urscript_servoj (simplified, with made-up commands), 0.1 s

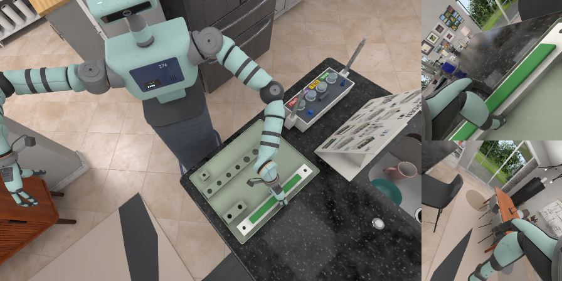R joints 79 110 -61 111 -111 81 -167, 416 -440 1314, 1 0 -100, 98 -18 1, 81, tips 13 -10 103, 18 89 104, 3 90 105. L joints 56 48 -72 67 56 -61 91, 598 327 934, 0 0 -100, -91 -42 0, 44, tips 13 -16 104, 20 -73 106, 5 -73 105. Torso joints 395. Base. Camera 715 137 1904, -44 -1 -90, 25 96 -13
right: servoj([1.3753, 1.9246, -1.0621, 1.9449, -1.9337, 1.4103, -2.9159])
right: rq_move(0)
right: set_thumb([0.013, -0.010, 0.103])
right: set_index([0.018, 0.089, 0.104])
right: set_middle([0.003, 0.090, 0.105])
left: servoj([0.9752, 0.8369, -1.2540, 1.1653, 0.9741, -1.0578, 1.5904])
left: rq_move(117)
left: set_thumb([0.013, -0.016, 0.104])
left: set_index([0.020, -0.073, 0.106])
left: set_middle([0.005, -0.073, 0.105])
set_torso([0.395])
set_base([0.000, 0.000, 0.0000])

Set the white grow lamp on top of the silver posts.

right: servoj([1.3753, 1.9256, -1.0621, 1.9456, -1.9331, 1.4098, -2.9159])
left: servoj([0.9759, 0.8382, -1.2533, 1.1674, 0.9754, -1.0598, 1.5908])
left: rq_move(168)
left: set_thumb([0.014, -0.039, 0.098])
left: set_index([0.019, -0.059, 0.105])
left: set_middle([0.005, -0.058, 0.103])
set_base([0.000, 0.000, -0.0004])
